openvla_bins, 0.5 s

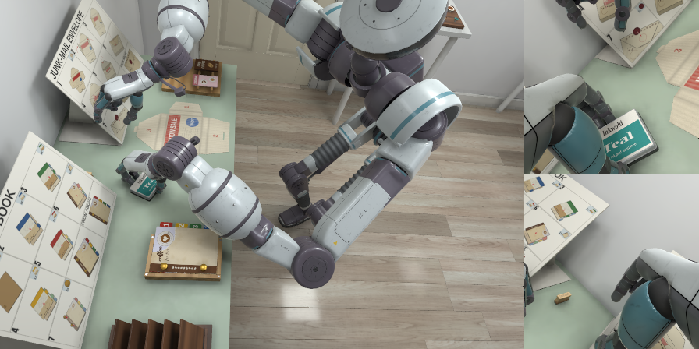R -429 -161 1069, -48 63 61, -77 4 -64, 37, tips 22 18 153, 22 97 155, 9 54 93. L -342 24 1092, -17 57 81, 91 41 -10, 62, tips 22 -15 153, 30 -97 155, 6 -98 154. Base. Camera 1773, 15 -57 -81

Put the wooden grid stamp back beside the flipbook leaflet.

128 128 128 128 128 128 79 128 128 128 128 128 128 128 128 128 128 124 122 128 127 129 101 128 128 128 128 128 128 128 128 128 128 128 128
